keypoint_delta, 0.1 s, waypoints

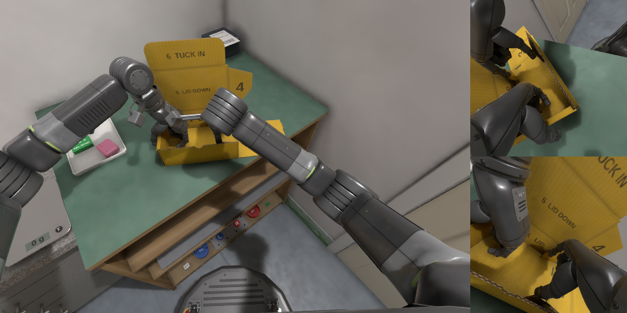R -54 470 427, -1 99 10, -13 -11 99, 49, tips 15 3 125, 16 90 127, 6 44 66, -10 41 59, -21 41 53. L -196 499 399, -36 93 -6, -92 -37 -15, 37, tips 15 -7 124, 17 -74 124, 6 -44 73, -10 -40 65, -21 -40 58. Base. Head -2 52. Camera 1365, -1 82 58, 100 1 0

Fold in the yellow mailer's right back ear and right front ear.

R510500499501501496499500505t500497499i500503500m500500502r500500501l500499502 L498509500492495499500501500t501498500i499490501m500500499r500500500l500500500 B500500500 E498499
